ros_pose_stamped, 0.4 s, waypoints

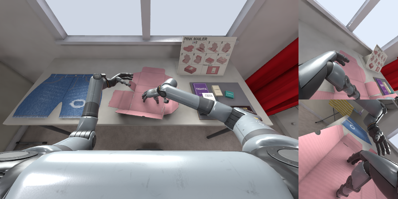R 505 -13 18, 2 1 -100, 20 98 2, 90, tips 18 -5 124, 28 99 125, 6 104 125, -17 100 121. L 625 143 117, -8 -97 -25, -98 3 17, 92, tips 17 7 124, 29 -101 125, 6 -101 125, -18 -102 121. Base. Camera 118 0 667, 52 0 -85, 0 -100 0
right_pose: {position: {x: 0.5052, y: -0.0129, z: 0.0178}, orientation: {x: 0.100, y: 0.995, z: 0.008, w: 0.010}}
right_gripper: {position: 0.0903}
right_thumb: {thumb_x: 0.0181, thumb_y: -0.0053, thumb_z: 0.1239}
right_index: {index_x: 0.0283, index_y: 0.0988, index_z: 0.1246}
right_middle: {middle_x: 0.0056, middle_y: 0.1043, middle_z: 0.1247}
right_ring: {ring_x: -0.0173, ring_y: 0.0998, ring_z: 0.1212}
left_pose: {position: {x: 0.6248, y: 0.1425, z: 0.1169}, orientation: {x: 0.586, y: -0.529, z: 0.375, w: 0.487}}
left_gripper: {position: 0.0918}
left_thumb: {thumb_x: 0.0167, thumb_y: 0.0072, thumb_z: 0.1236}
left_index: {index_x: 0.0286, index_y: -0.1013, index_z: 0.1247}
left_middle: {middle_x: 0.0056, middle_y: -0.1008, middle_z: 0.1248}
left_ring: {ring_x: -0.0175, ring_y: -0.1017, ring_z: 0.1213}
base: {forward: 0.0000, left: 0.0000, turn_left: 0.000}

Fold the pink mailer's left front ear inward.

right_pose: {position: {x: 0.5041, y: -0.0134, z: 0.0044}, orientation: {x: 0.099, y: 0.995, z: 0.006, w: 0.008}}
right_gripper: {position: 0.0753}
right_thumb: {thumb_x: 0.0169, thumb_y: 0.0049, thumb_z: 0.1247}
right_index: {index_x: 0.0283, index_y: 0.0928, index_z: 0.1256}
right_middle: {middle_x: 0.0056, middle_y: 0.1014, middle_z: 0.1244}
right_ring: {ring_x: -0.0176, ring_y: 0.0997, ring_z: 0.1213}
left_pose: {position: {x: 0.6244, y: 0.1421, z: 0.1159}, orientation: {x: 0.586, y: -0.529, z: 0.374, w: 0.487}}
left_thumb: {thumb_x: 0.0167, thumb_y: 0.0068, thumb_z: 0.1238}
left_index: {index_x: 0.0285, index_y: -0.1013, index_z: 0.1248}
left_middle: {middle_x: 0.0056, middle_y: -0.1009, middle_z: 0.1248}
left_ring: {ring_x: -0.0178, ring_y: -0.1015, ring_z: 0.1214}
base: {forward: 0.0000, left: 0.0000, turn_left: 0.001}
